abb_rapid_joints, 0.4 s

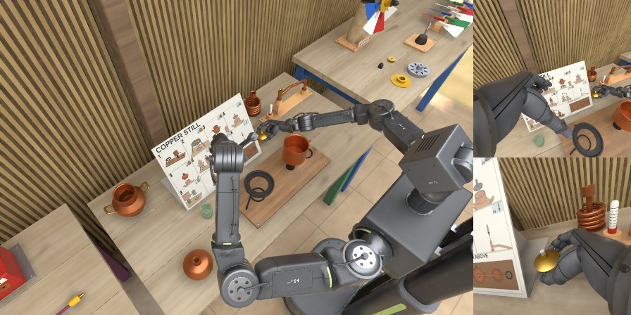R joints 75 37 -102 73 37 -1 117, 673 -90 46, 16 84 -51, 98 -18 0, 44, tips 13 9 104, 19 66 105, 5 66 105, -8 35 47, -18 34 43. L joints 92 60 -53 102 93 -81 54, 523 222 382, 0 -53 -85, -100 0 0, 81, tips 13 10 103, 18 -89 104, 3 -89 105, -11 -90 102, -24 -88 86. Torso joints 582. Base. Camera 121 582 1099, 42 -39 -82, -68 -73 0
T_ROB_R: MoveAbsJ [74.6,36.9,-101.6,73.2,36.8,-0.8,117.1], vmax, fine, tool0;
T_ROB_R: g_MoveTo 44.3;
T_ROB_R: Set_thumb [12.6,9.0,104.3];
T_ROB_R: Set_index [19.5,66.0,104.9];
T_ROB_R: Set_middle [5.3,65.7,104.9];
T_ROB_R: Set_ring [-8.1,34.6,47.5];
T_ROB_R: Set_little [-18.1,34.3,43.1];
T_ROB_L: MoveAbsJ [91.7,60.3,-52.7,101.6,92.9,-80.8,53.7], vmax, fine, tool0;
T_ROB_L: g_MoveTo 80.6;
T_ROB_L: Set_thumb [12.6,10.3,103.3];
T_ROB_L: Set_index [17.7,-89.0,104.3];
T_ROB_L: Set_middle [3.3,-89.5,105.3];
T_ROB_L: Set_ring [-10.6,-90.1,102.1];
T_ROB_L: Set_little [-23.6,-87.9,85.7];
Set_torso [582.2];
Set_base [0.0,0.0,0.0];

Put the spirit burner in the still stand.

T_ROB_R: MoveAbsJ [73.8,49.6,-86.6,101.6,27.2,-29.7,127.6], vmax, fine, tool0;
T_ROB_R: g_MoveTo 29.5;
T_ROB_R: Set_thumb [13.6,23.9,102.8];
T_ROB_R: Set_index [18.8,59.0,104.1];
T_ROB_R: Set_middle [5.2,57.1,102.9];
T_ROB_R: Set_ring [-8.2,34.7,47.3];
T_ROB_R: Set_little [-18.1,35.2,43.1];
T_ROB_L: MoveAbsJ [91.8,60.3,-52.7,101.5,92.9,-80.9,53.7], vmax, fine, tool0;
Set_base [0.0,0.1,0.0];
